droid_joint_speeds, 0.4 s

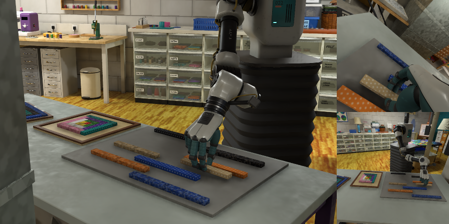R joints 31 11 68 -17 -71 46, 582 -400 875, 1 -2 -100, 67 -74 2, 18, tips 15 29 124, 24 62 125, 6 63 125, -10 40 62, -21 39 56. Torso joints 399. Base. Camera 1613 -640 1316, -95 13 -27, 14 99 0

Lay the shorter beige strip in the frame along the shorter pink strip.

[-0.05, 0.10, 0.21, 0.06, -0.24, 0.12, 0.96, 0.000, 0.000, 0.000, 0.000, 0.000, 0.000, 0.000, 0.000, 0.000, 0.000, 0.000, -0.003, -0.001, 0.001, -0.007, 0.000, 0.000, 0.000, 0.000]
